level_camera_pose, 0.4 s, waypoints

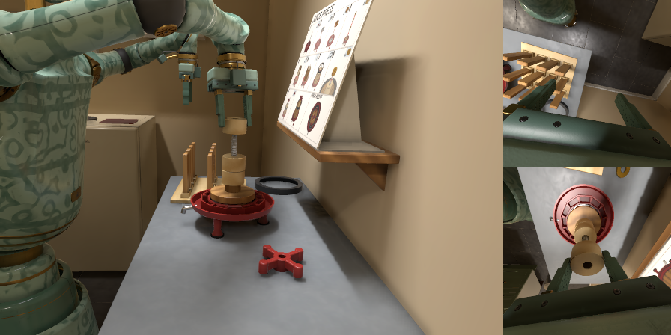R -35 104 846, 9 97 -23, 92 0 39, 55. L -219 86 1261, 0 100 0, -10 0 100, 110. Base. Camera 362, 1 24 97, 100 -4 0
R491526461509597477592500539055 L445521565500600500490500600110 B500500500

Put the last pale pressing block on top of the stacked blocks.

R491533462509597477592500539045
